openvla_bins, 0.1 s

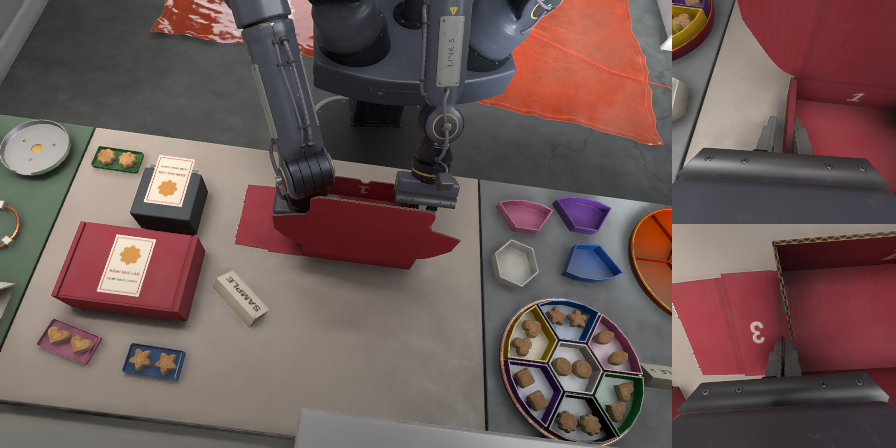R -59 12 871, -7 41 91, 99 11 2, 2. L 155 23 858, -12 90 43, -99 -12 -3, 21. Base. Camera 811, 7 -42 -90

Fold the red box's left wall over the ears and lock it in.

128 128 128 128 128 128 0 126 128 128 128 128 128 0 128 128 128
